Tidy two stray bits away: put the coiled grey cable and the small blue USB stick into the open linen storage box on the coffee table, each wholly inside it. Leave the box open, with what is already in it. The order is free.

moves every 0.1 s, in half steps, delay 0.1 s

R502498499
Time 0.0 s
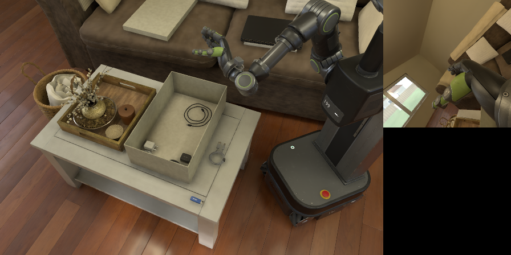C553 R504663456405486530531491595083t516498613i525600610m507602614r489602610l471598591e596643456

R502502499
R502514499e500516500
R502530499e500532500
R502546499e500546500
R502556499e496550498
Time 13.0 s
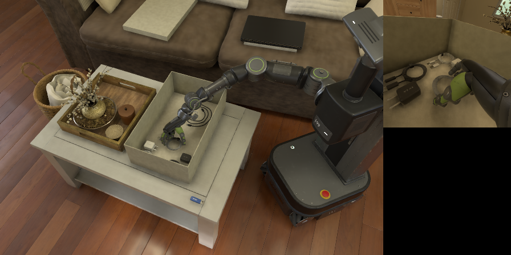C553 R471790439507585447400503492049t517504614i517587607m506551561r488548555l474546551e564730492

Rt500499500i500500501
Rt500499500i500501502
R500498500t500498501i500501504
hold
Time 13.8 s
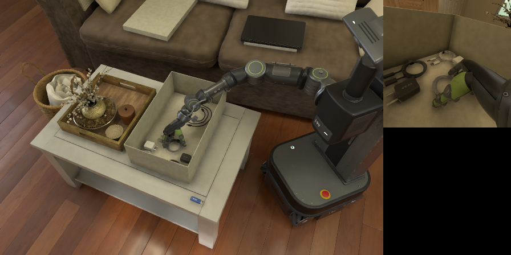C553 R471792439508585448401503490053t517501614i517590611m506551561r488548555l474546551e564732491

hold
R504484495
R507464488498496501500t499500499i500500497m500499510r500498509l500498507
R510434479493490500500t499505499i501494490
R514416471487482499500t499508494i502491487m500500508
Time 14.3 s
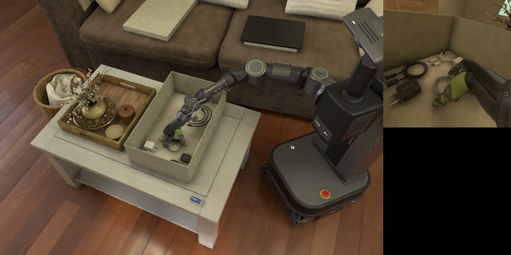C553 R472789438508585447401502489051t517502614i517589609m506549566r488546559l475544554e564730492

R514408467484478498500t500508493i502492490
R514414467484478498500t502510487i501498495
R515420468489478498500t502511487i500498499e498534487
R518414459496478501500t501511490i500498500e491520479
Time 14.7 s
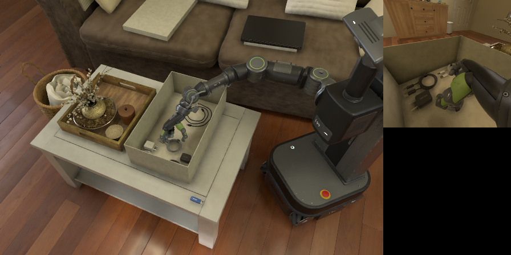C553 R474773432516579441403502475035t517514605i519580598m506550571r488546564l474544558e564732492

R524406446504476502500t499500502i500496499r500500499e489494469
R529402425514476507500t500498501i500498500r500500499
R534412410521478510500t501502498r500500499
R537432401529480514500t501502497i500499500
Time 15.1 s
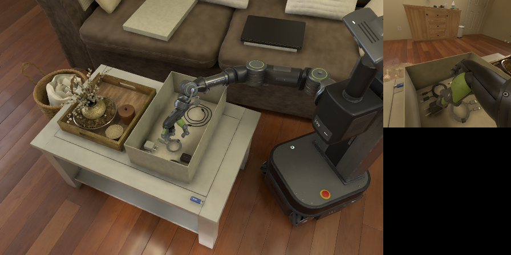C553 R478758423523581446407501463030t517518602i519577597m506550571r488546563l474544558e562730488

R538450395533480517500t500499498i500501500r500500501
R540470391535482520500t500502499
R538488391535482520500i500501500
R539508390533484521500t500503499
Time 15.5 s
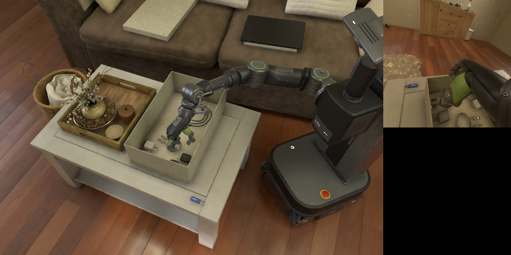C553 R486748402519593469413501450028t518520598i519578597m506550571r488546564l474544558e560720474

R539524392533484521500
R540544394532484522500
R537560401529484522500
R534574417522486519500
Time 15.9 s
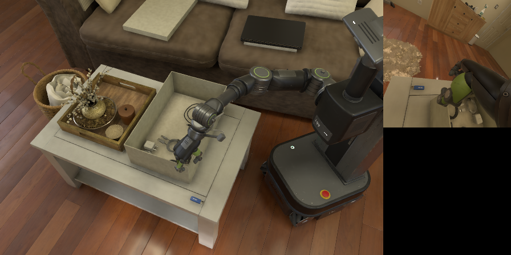C553 R492754383508599490419501442026t518522598i519578597m506550571r488546564l474544558e562719459

R527576436517488515500
R521564462510492508500
R513546477506494506500
R508524490
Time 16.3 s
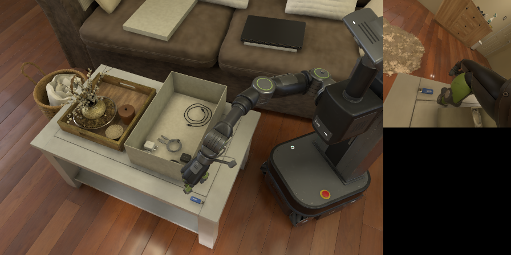C553 R497767373500600501423501436026t518522598i519578597m506550571r488546564l474544558e563723452

hold
hold
hold
R501510502
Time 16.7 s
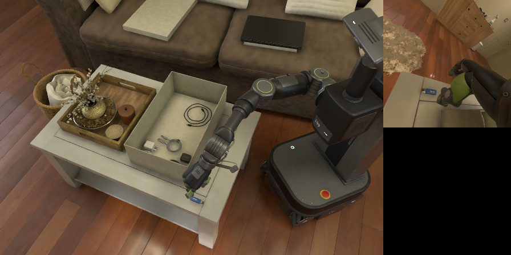C553 R498769372499600502424500435026t518522598i519578597m506550571r488546564l474544558e563723452

R501524502501500502500
R499550503504500502500
R498566504505500504500
R495576503506500506500
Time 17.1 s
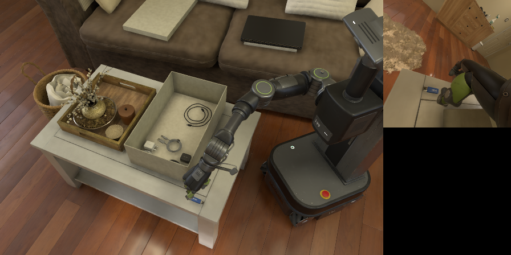C553 R497777372498600503424501435026t518522598i519578597m506550571r488546564l474544558e563726451

R496576505506500506500
R499568503505500504500
R499560503505500504500
R498548501
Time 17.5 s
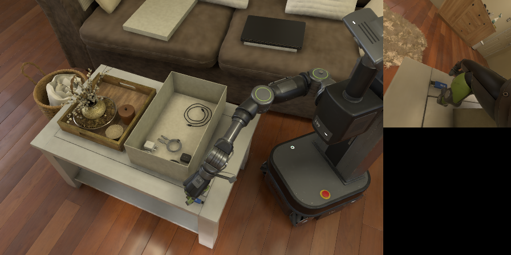C553 R497789373496600507424501435026t518522598i519578597m506550571r488546564l474544558e563731450

R498538501502500503500
R500526500501500502500
R500516500
R501508502
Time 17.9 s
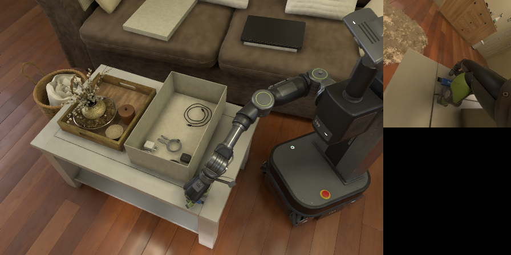C553 R496797373494599508424501435026t518522598i519578597m506550571r488546564l474544558e564735447

hold
R503502501
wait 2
Rt500504500i500495501
hold
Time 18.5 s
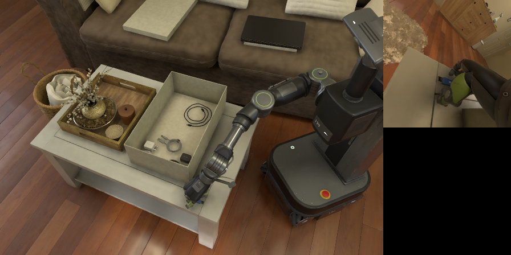C553 R496797373494599508424500435026t518522598i519578597m506550571r488546564l474544558e564735448

Rt500504500
Rt500503500i500495500
Ri500495500
Rt500502500i501495500
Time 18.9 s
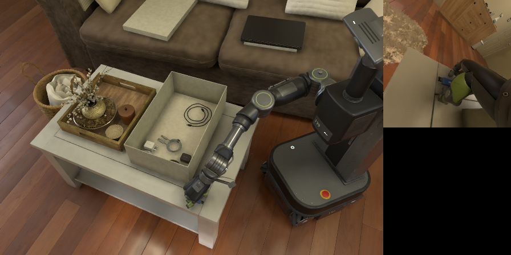C553 R496797373494599508424500435018t518527598i520572598m506550571r488546564l474544558e564735448

Rt500502500i501495500
Rt500503500i500495500
Rt500504500i500495499
Rt500504500i500495499
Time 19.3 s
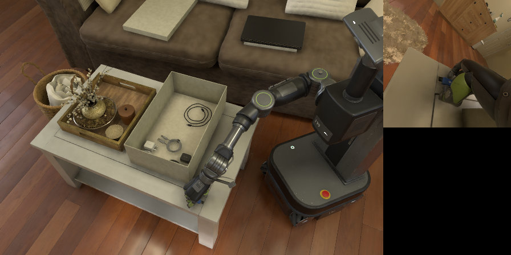C553 R496797373494599508424501435013t518529597i521567598m506550571r488546564l474544558e564735448

Rt500504500i501495499
Ri501495499
Rt500500499i500499499
Rt501502498i501497498m500500498r500500498l500500499
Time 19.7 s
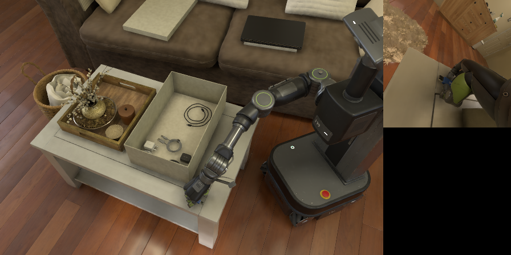C553 R496797373494599508424501435009t518532597i521564597m506550571r488546564l474544558e564735448

Rt501505497i501495497l500500498
Rt501505498m500500497r500500497
R501494497t501505498i501494497m500500497l501500498
R501484494r500500498l501500498
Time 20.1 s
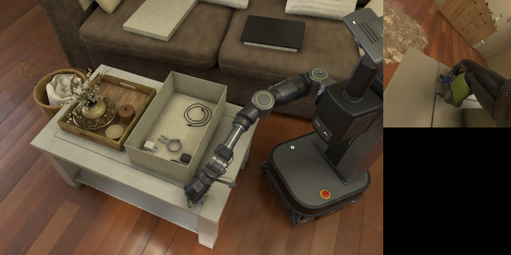C553 R496797373494599508424501435008t519533596i522564597m506550568r488546561l474544556e564735448

R502466492499502498500t500504499i501493497m500500497r500500498
R501446490r500500498l500500498
R501436490495504496500
R499436491495504496500t500504498m500500498r500500498l500500498
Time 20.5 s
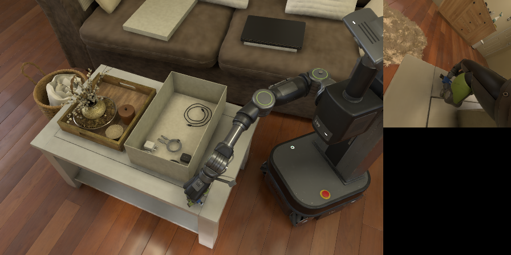C553 R496791372495600508423501436007t519533597i522564597m506550565r488546559l475544554e564733447

R498452494495502496500
R501474497
R502490499499500498500m500500498r500500498l500500499
hold
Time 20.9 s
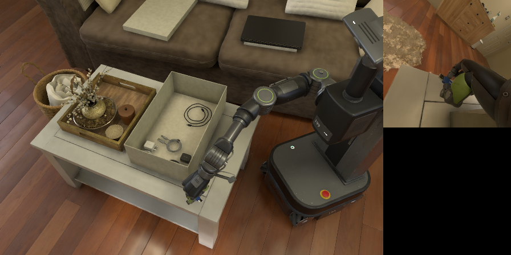C553 R496783371497600505422501437007t519534597i522564597m506550563r488546558l475544553e564729447

hold
R499478498496502498500
R497456499492504496500
R491420504484506491500
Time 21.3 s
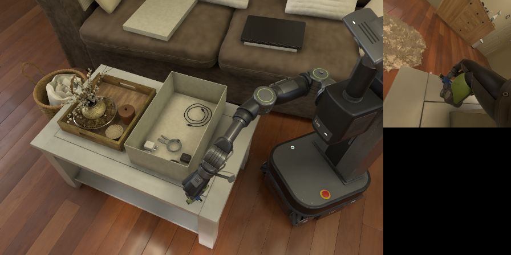C553 R496781371499600504422501438007t519534597i522564597m506550562r488546556l475544552e564729447

R488398511478510486500
R482384524472514480500
R482388534468514478500
R479402548467516479500
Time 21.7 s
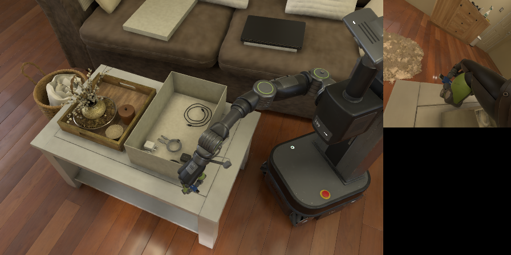C553 R493760374510599486417501444007t519534597i522564597m506550562r488546556l475544552e563722451

R476416557467518479500
R476434572468522481500
R473450583467524483500
R473470600469528487500
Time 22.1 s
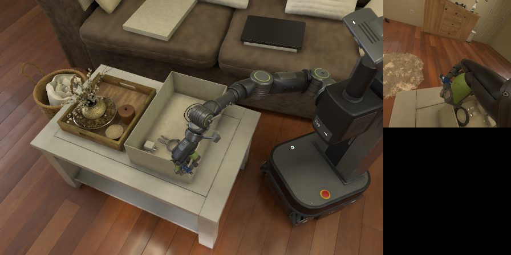C553 R488747386518592464410501455007t519534597i522564597m506550562r488546556l475544552e561720464

R470488614473530489500
R472510620480532492500
R473528619488532496500
R476542615496532498500
